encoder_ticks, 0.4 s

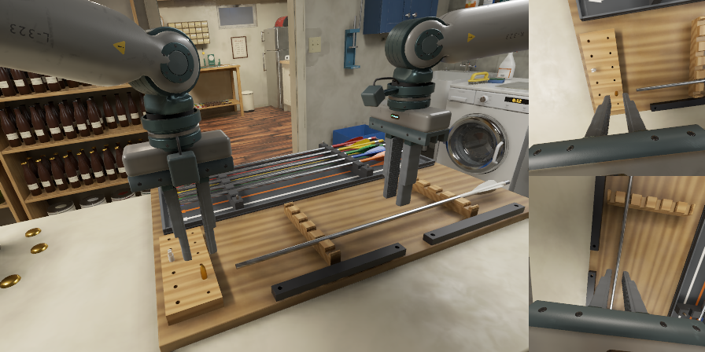R joints 106 62 -106 124 -85 85 -18, 489 -329 91, -1 0 -100, 98 -21 -1, 23. L joints 111 18 -113 102 -73 70 65, 568 32 99, 0 0 -100, -21 -98 0, 26. Torso joints 712. Base. Camera 202 128 373, 78 -47 -42, -54 -84 -7
3253,2757,845,3456,1086,3009,1848,23,3310,2249,758,3211,1219,2845,2790,26,712,0,0,2048

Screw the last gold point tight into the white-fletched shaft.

3223,2759,834,3462,1048,2985,1855,23,3288,2245,745,3213,1193,2826,2800,26,712,0,0,2048
